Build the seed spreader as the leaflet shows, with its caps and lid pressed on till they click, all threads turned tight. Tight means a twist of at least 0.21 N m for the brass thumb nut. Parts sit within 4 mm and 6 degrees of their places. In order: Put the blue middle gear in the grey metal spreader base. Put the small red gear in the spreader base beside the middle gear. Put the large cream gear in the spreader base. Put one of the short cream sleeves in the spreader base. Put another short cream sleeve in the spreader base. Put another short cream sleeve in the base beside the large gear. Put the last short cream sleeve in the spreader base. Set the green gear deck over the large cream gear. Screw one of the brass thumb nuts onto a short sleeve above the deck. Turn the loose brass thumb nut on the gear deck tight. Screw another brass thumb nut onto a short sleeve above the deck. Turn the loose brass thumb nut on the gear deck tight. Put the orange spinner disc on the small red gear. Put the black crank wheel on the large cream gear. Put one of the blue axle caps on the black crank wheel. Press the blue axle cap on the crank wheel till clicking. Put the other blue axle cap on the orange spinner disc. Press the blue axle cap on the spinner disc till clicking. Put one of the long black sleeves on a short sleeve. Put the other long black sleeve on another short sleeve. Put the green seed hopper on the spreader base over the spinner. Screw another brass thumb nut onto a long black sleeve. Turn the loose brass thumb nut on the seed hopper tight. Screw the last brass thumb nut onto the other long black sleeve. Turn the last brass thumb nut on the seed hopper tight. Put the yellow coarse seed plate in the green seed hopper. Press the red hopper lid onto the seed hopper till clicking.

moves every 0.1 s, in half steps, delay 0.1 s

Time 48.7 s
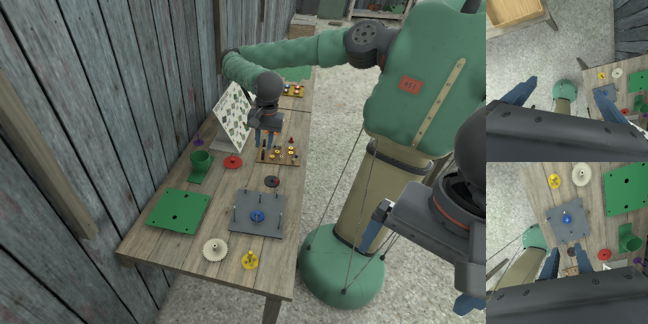C541 R523637424500600500404500528030e496605545 L560587289500600500426500567110e686549279

R504498500
hold
hold
B500500498
B500502492
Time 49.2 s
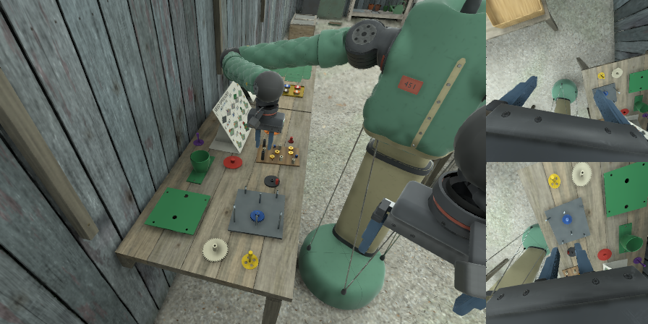C541 R523637423500600500404500528030e496606545 L560587289500600500426500567110e686549279

B501504483
B502506473
B502507464
B502508457
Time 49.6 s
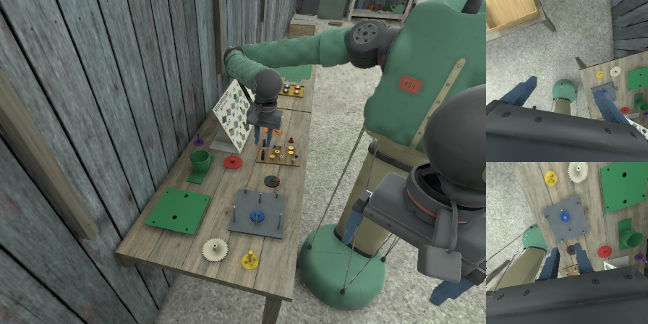C541 R522637429500600500406500533030e501606552 L553587293500600500430500571110e678549277

B503510449
B504512440
B504513433
B504514428
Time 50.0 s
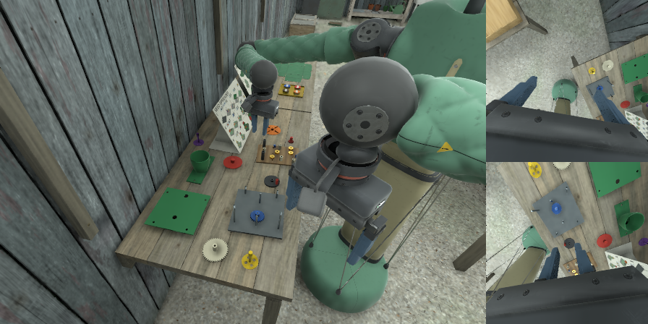C541 R521637448500600500411500546030e518605572 L531587309500600500441500581110e652549275

B505515425
B505516420
B505516418
B505516418
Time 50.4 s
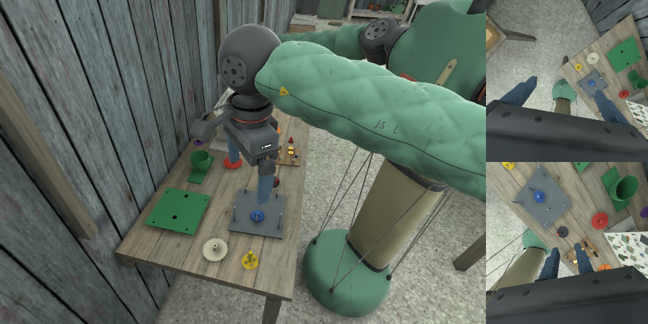C541 R524637477500600500424500565030e549605598 L503587339500600500460500592110e614549278

B505516417
B505516415
B505516420
B505516422
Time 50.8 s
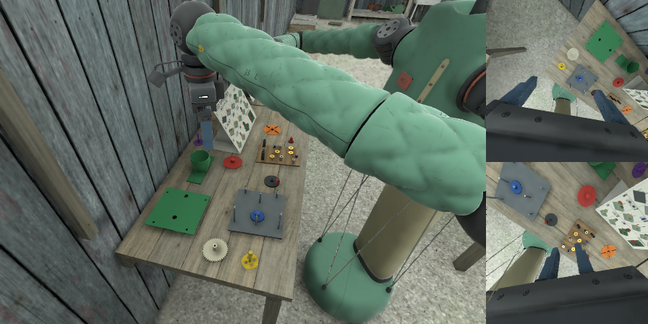C541 R535637506500600500442500581030e588605618 L481587377500600500483500599110e574549292

B505515425
B504513431
B504512438
B503511443
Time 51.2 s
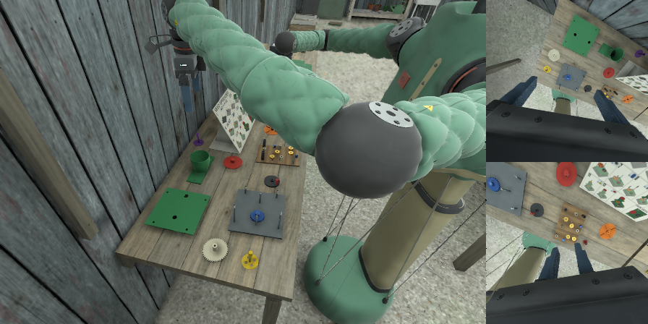C541 R550637529500600500461500592030e627606627 L469587416500600500505500600110e541549312

B503509451
B502508459
B502506470
B501505477
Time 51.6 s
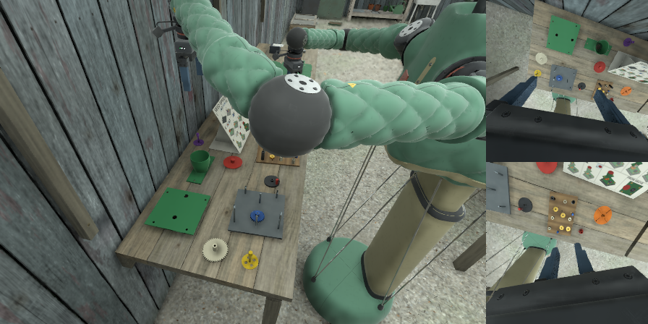C541 R563637544500600500475500597030e653605629 L467587443500600500520500598110e522549329

B501503487
R502496496
hold
hold
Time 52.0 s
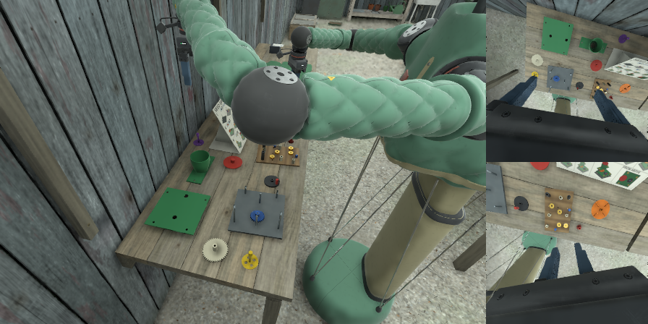C541 R567637547500600500480500598030e661606628 L466587451500600500525500597110e517549335

hold
R504500497 L504500497
R502510496e488522497 L502510496e493518514
R502524496e488538497 L502524496e493534514
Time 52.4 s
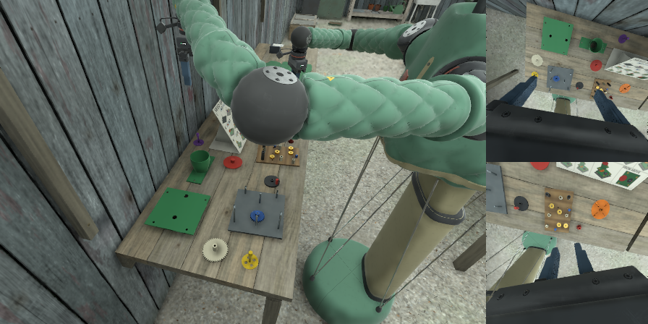C541 R567637547500600500480500598030e661606628 L466587451500600500525500597110e517549335

R502538496e488550497 L502540496e493546514
R501548498e491554496 L502550496e494552513
R501546498e491552496 L502548496e494552513
R501538498e490548497 L502538496e494548513
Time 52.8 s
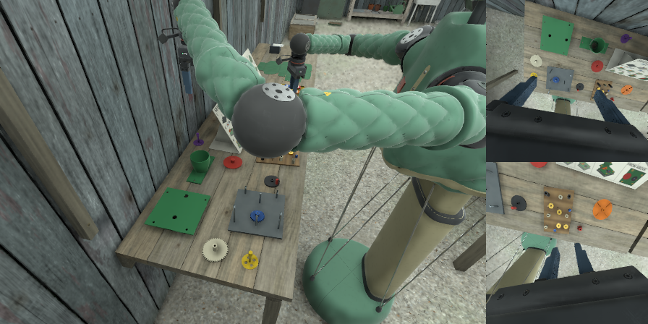C541 R567645547500600500480500598030e661613628 L466595450500600500524500597110e517556335

R502536496e490548497 L504534497e494546513
R504536497e490548497 L504536495e494544513
R504534497e488548497 L504536497e495544515
R502536496e488550497 L502538496e495546515
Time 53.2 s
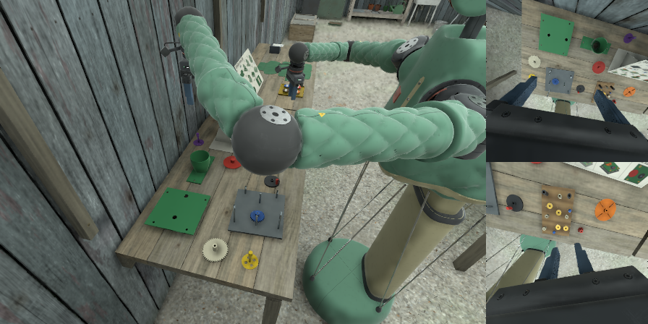C541 R567654547500600500480500598030e661622628 L466604450500600500524500597110e517565335

R501534498e488550497 L502534496e495546515
R501524498e486544498 L502524496e495538515
hold
hold
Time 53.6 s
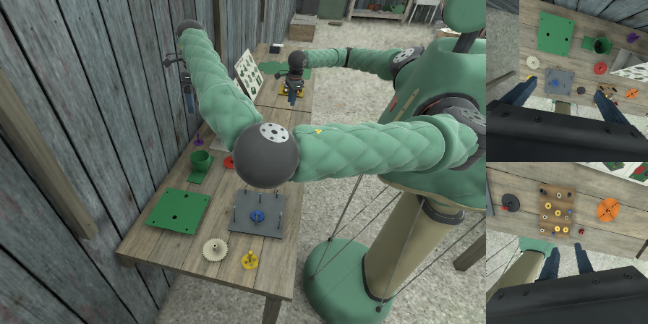C541 R567661547500600500480500598030e661630628 L466612450500600500524500597110e517573335

hold
hold
hold
R504514502500500500510
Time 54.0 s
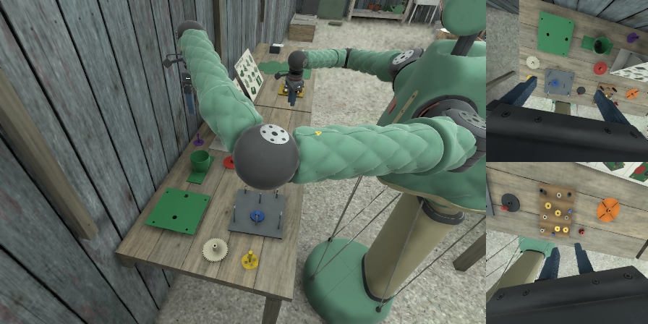C541 R567661547500600500480500598030e661630628 L467612450500600500524500597110e517573335

R509532509
R516554519
R519572525500498500500
R522588528
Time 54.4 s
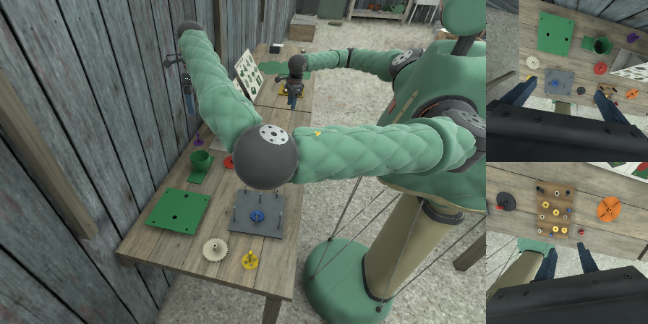C541 R569668549500600500480500598040e666630629 L466612450500600500524500597110e517573335

R525598532
R526602534502498501500
R525600532
R525600532500498500500
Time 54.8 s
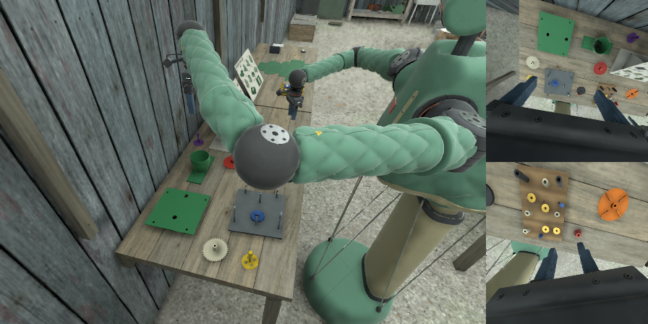C541 R574689556500600500478500598040e676628629 L467612450500600500524500597110e517573335

R525596532
R523588531
R521578526
R515564516501498503500
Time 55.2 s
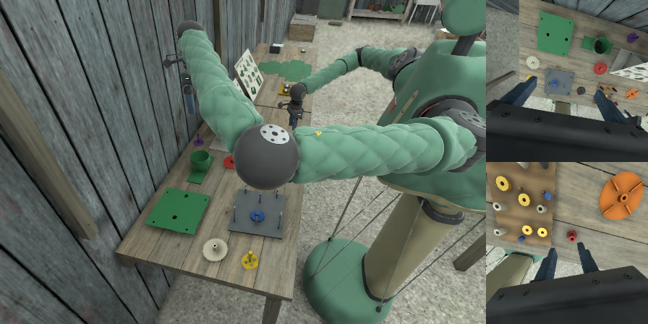C541 R578710563500600500477500597040e683627629 L466612450500600500524500597110e517574335

R509550509
R504532502500500500500
R503518499
hold
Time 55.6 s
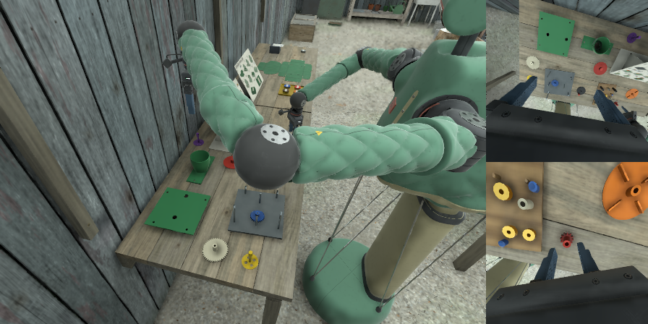C541 R580722566500600500476500597040e684630628 L467612450500600500524500597110e517574335

hold
R501496498
hold
hold
hold
